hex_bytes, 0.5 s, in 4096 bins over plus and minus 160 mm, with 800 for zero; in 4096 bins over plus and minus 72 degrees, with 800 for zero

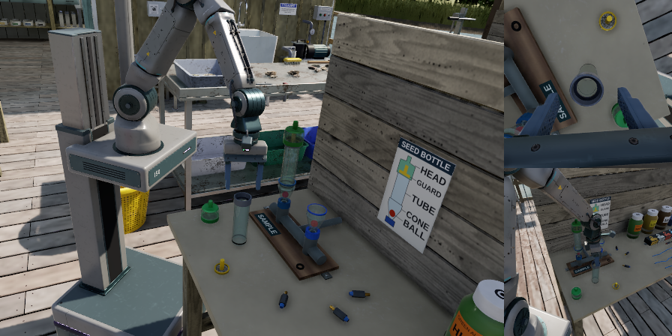R 18 505 879, 2 99 -13, -99 0 -11, 72. Camera 701, 4 46 89, 100 -8 0

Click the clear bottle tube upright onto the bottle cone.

8197F980580375B801586
